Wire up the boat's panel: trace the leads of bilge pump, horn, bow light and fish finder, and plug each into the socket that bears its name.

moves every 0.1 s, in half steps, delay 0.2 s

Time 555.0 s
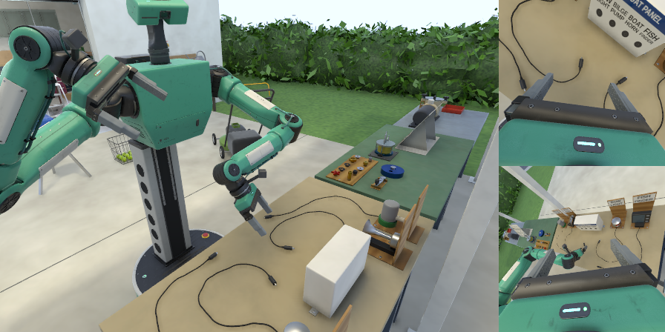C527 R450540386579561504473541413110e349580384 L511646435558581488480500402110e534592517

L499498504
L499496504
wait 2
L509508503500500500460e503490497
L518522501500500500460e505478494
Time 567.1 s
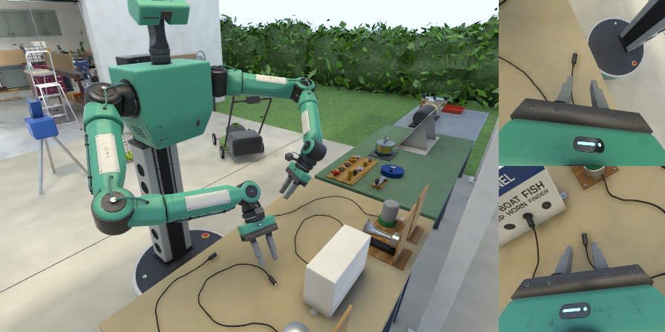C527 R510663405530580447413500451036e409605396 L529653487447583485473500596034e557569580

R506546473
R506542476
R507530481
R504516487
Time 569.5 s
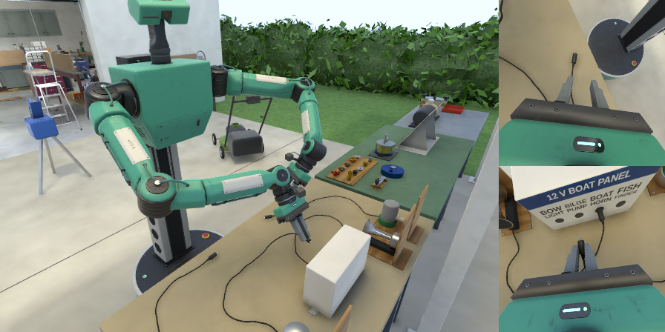C527 R546657428544580459432500427012e437600411 L529653487447583485473500596034e557569580

R532538492e532486522
R521524478
R514506480
R508498488
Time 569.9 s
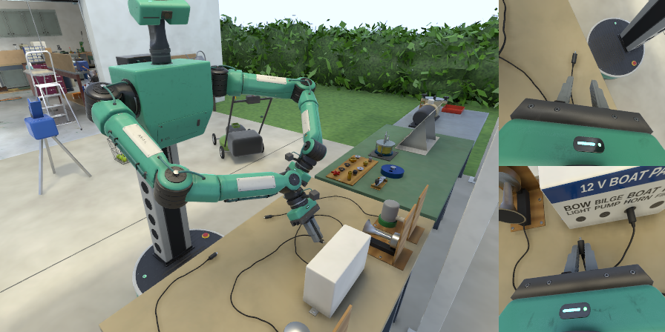C527 R553663427546580460434500425012e443598416 L529653487447583485473500596034e557569580

R504498496
R501498499
hold
hold
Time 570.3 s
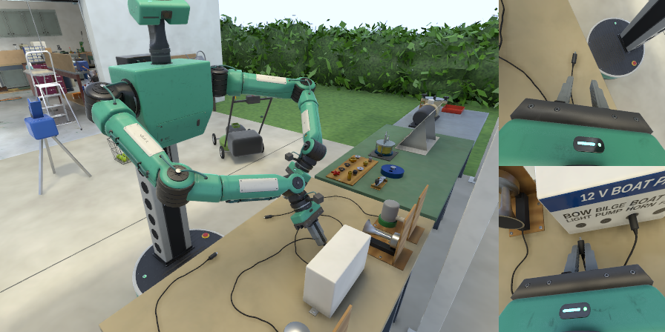C527 R555663425546580460434500425012e444598417 L529653487447583485473500596034e557569581

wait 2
R503500489
R508502480
R509500481
R510500487
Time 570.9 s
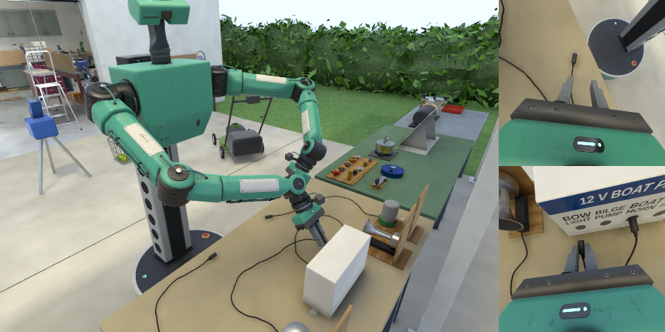C527 R556663423546580460434500425012e445597418 L529653487447583485473500596034e557569581

R508498488
R508498491
R510498490
R512498487499500499500
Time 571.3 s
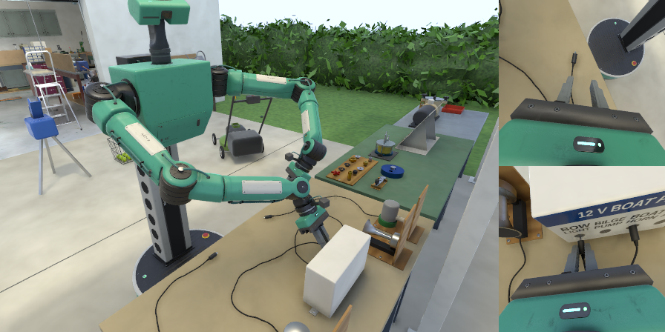C527 R559664420546580460434500425012e446597419 L529653487447583485473500596034e557569580

R516498483
R518498481498500496500
R514498485
hold
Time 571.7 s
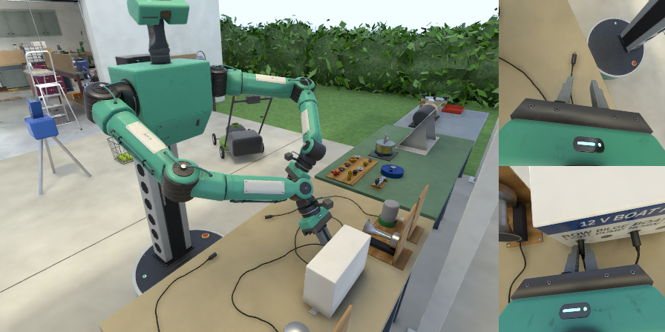C527 R561664419545580460434500425012e448596421 L529653487447583485473500596034e557569580

R512498487496500496500
hold
hold
hold
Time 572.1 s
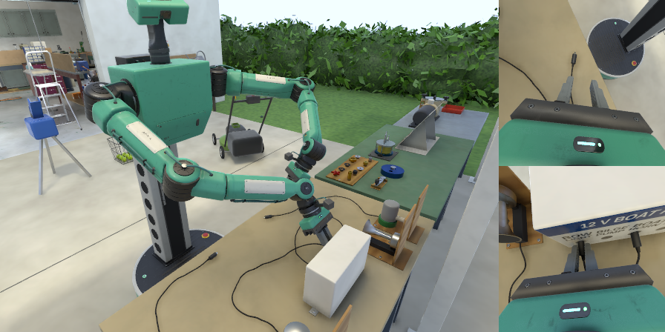C527 R561664418545580460434499425012e449596422 L529653487447583485473500596034e557569580

R503498494500500497500
R496498502501500499500
R494498503
hold
hold
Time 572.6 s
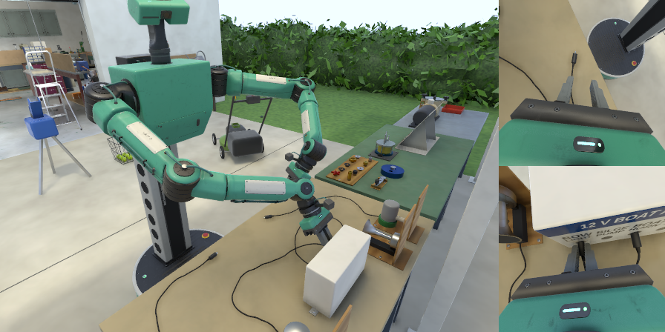C527 R561664418545580460434500425012e448596420 L530654487447583485473500596034e557569580

R496498502500500500519
hold
hold
hold
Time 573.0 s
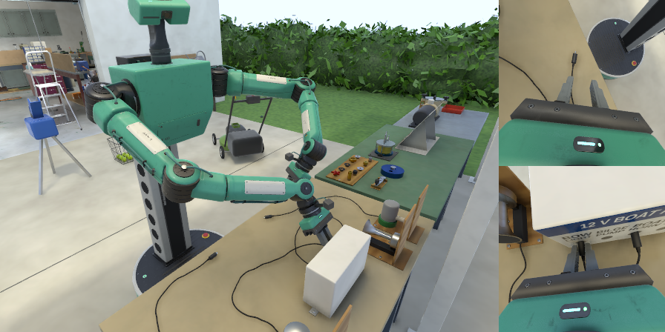C527 R561664418545580460434500425031e448597421 L529653487447583485473500596034e557569581

R493490504 L493502496
R486478509 L487508488
R475462515500498500500 L478516477
R461444524 L468522467
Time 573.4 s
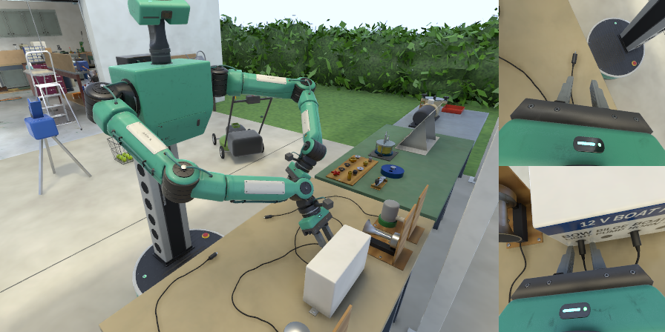C527 R560663419545580460434500425031e447596419 L529654487447583485473500596034e557569579

R445446520500490500500 L466524466e500512453
R428466506500476500500 L474520472e499512458
R418484494500468503500 L482510481
R416494490500464503500 L488504489
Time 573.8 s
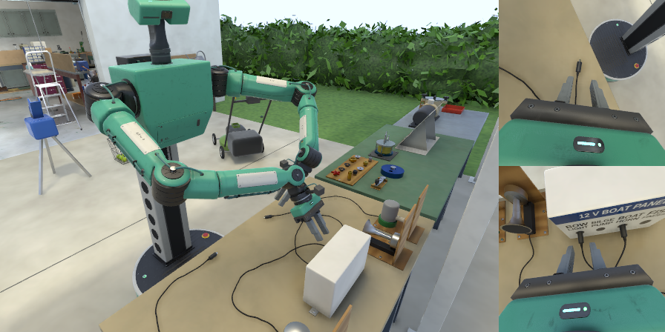C527 R548652423549580464441500419031e437593407 L522660479447583485473500596034e557572571

R418498491499462501500 L493502496
R419500490500462500500e416480443 L496502499
R420500488501462501500
R422500490500462503500
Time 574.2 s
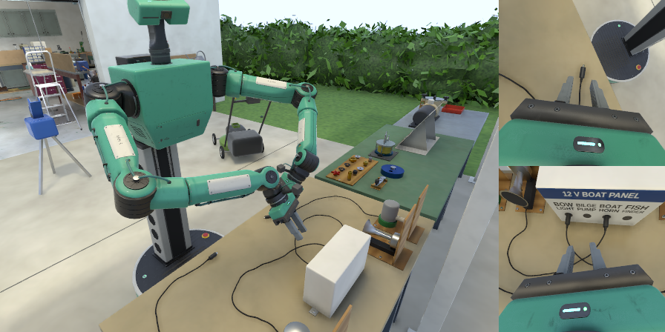C527 R530652421556580479466499406031e418590393 L521661478447583485473500596034e557573569

R422500490499462501500
R423500491500462503500
R423500491500462503503
R423500491499464501500e433462475
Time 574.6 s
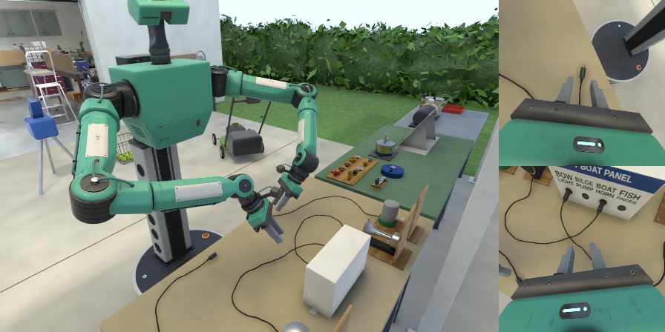C527 R513652419558581495494499400031e400585384 L521661478447583485473500596034e557573569

R423500491500464503500e433458478
R423500491500464503500e436462483
R422500492501462501500e439458486
R422500492501462501500
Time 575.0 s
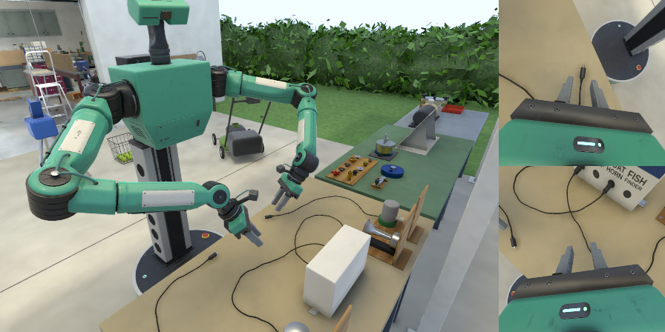C527 R496652417556582511521498402034e384577379 L521661478447583485473500596034e557573569

R421500491499462501500
R418500491499462501500
R418500491500462503500
R416502493500462503500
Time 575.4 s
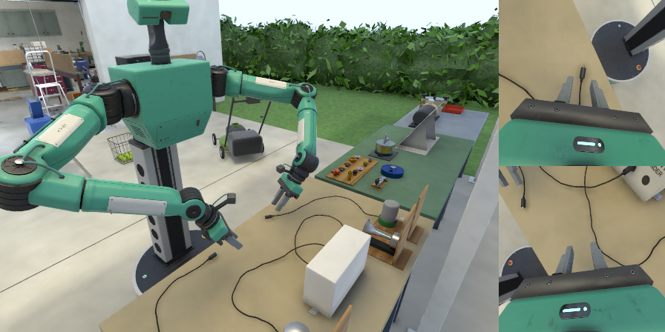C527 R479652415550582526548499412034e369569378 L521661478447583485473500596034e557573569

R421510497500464503500
R426524502499464501500
R448534509499470501500
R476540516499482501500
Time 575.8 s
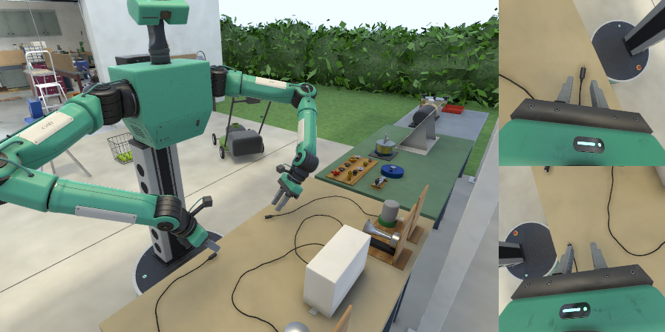C527 R463654413541583537568500426034e357569380 L521661478447583485473500596034e557573569

R498534517 L500498500500502500500
R505522513500498500500
R504508507 L499498501
R500502503
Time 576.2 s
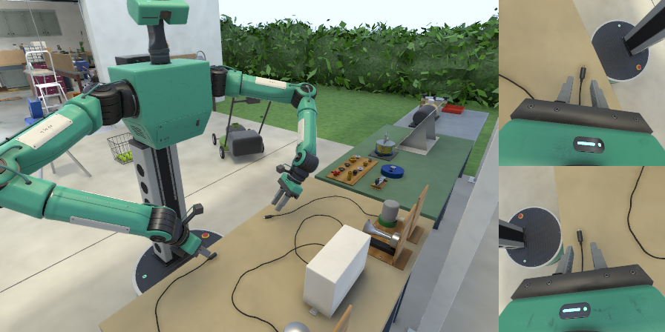C527 R458662416536584542576500435034e358572380 L521661477447583485474500596034e557573569

R499500501
hold
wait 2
R500498503
L500498503
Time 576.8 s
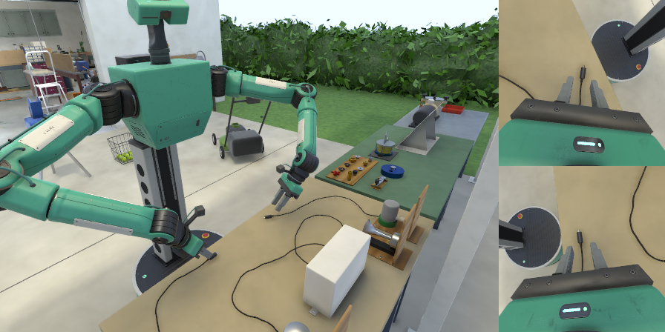C527 R459663417536583542576500435034e359573380 L521661477447584485474500596034e557573569

R500498503
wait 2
L493510502
L486522503
L479534502
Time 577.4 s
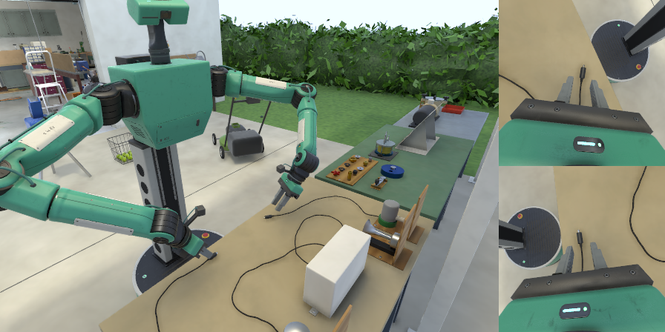C527 R459663417536583542576500435034e359573380 L521661477447584485474500596034e557574569

L474538498
L477534498
L483524498
L489514500
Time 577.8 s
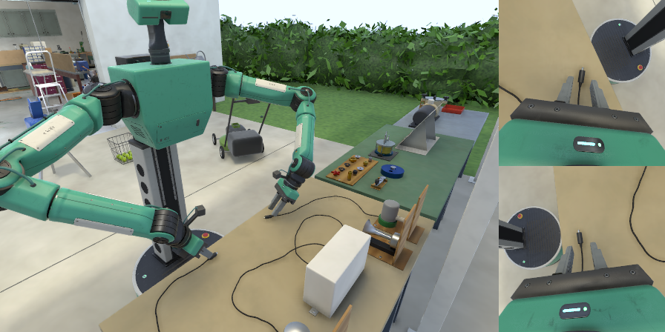C527 R459663417536584542576500435034e359573380 L516669477447583486474500597034e556578566

L494506500
hold
L499500501
L499500501500500500466
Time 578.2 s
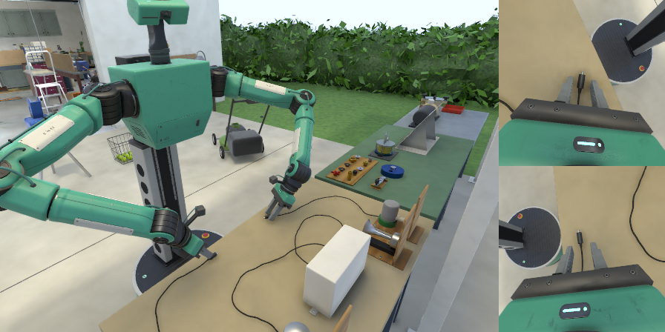C527 R459663417536583542576500435034e359573380 L514672477447584486474500597034e555580565

hold
hold
hold
hold
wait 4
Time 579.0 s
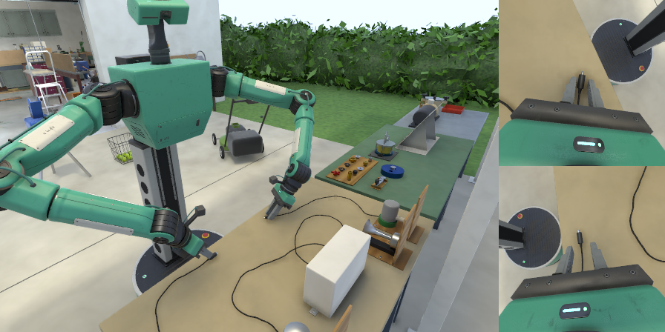C527 R459663417536583542576500435034e359573380 L514672477447583486474500597012e555580565

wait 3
L503488494500494500500
L505476489500488500500
L508462480500480500500
L510454471500472500500
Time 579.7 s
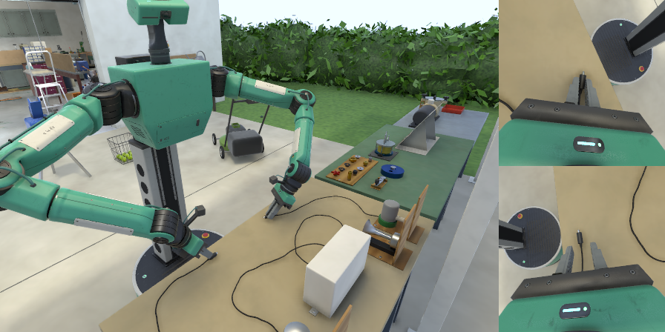C527 R459663417536583542576500435034e359573380 L515669475448584483469500595012e556579565

L512456467500466500500e506472497
L513462466500464500500e506472497
Re508496497 L513476466499464499500e503478491
L510486466499464499500
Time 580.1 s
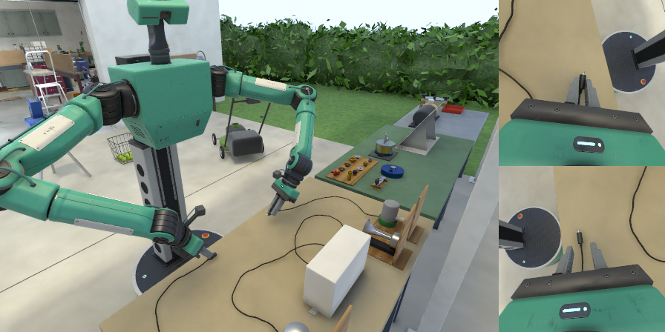C527 R459663417536583542576500435034e359573380 L517661469452584473450499587012e557572566

L509490467500462500500
L509492467499462501500
L509492470499462501500
L509492473500462500500
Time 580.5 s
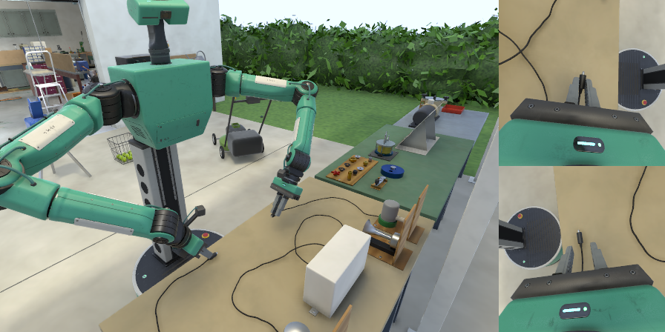C527 R459663417536584542576500435034e359572380 L520658460463583459425500566012e557568563

L509492473500462500500
L510494471500462500500
L511494474500462500500
L509494473500462500500
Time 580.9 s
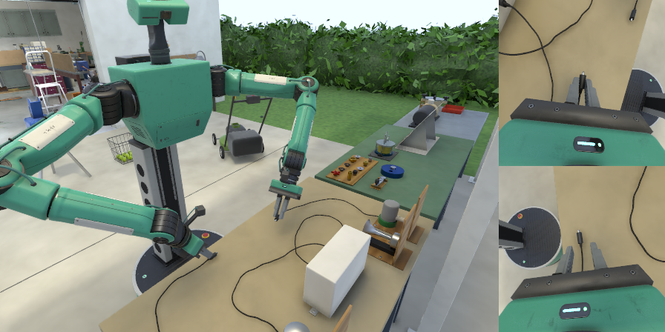C527 R459663417536584542576500435034e359572380 L522657454475583451411500545012e557563557

L509494476500462500500
L511494477500462500500
L512494476500462500500e494530486
L511494474500462500500e492528479
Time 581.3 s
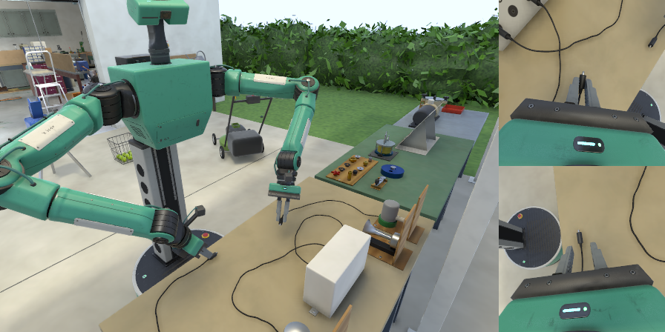C527 R459663417536583542576500435034e359572380 L525656448490583446402500518012e557567555

L512494476500460500500
L513494477500462500500
L511492477500462500500
L511494477500462500500e488520464
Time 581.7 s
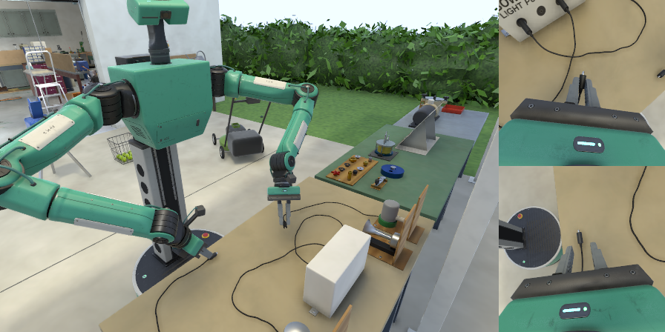C527 R459663417536583542576500435034e359572380 L528655442506583445401500488012e555573551

L511494477500462500500
L509492476500462500500
L511494477501462499500
L512492476501462499500
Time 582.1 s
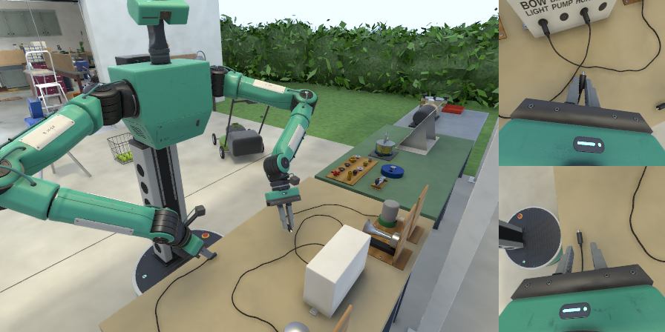C527 R459663417536583542576500435034e359572380 L530654436523584450410499457012e552578544

L513494474500464500500
L516498471500464500500e477510448
L529512461500468500500e474512448
L541526454499476499500e470520447
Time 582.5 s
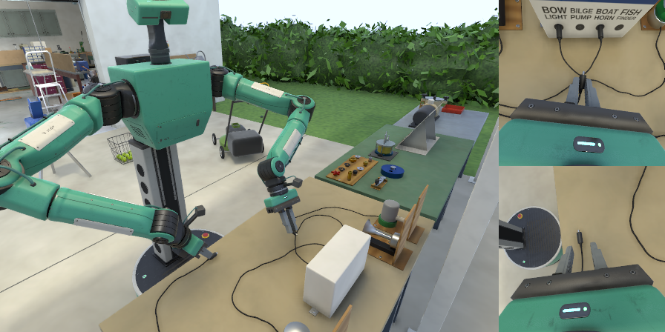C527 R459663417536583542576500435034e359572380 L533653430535584458423500436012e548581534

L547536453499488499500
L547536459
L540522469500500500500
L528506479
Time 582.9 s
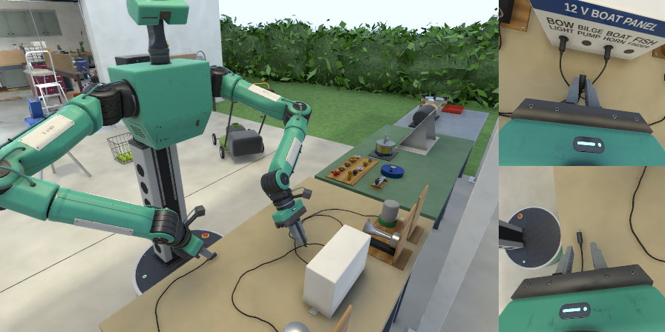C527 R459663417536583542576500435034e359572380 L544661419541584464434500425012e542585525

L515500490
L508498494
hold
L501498501
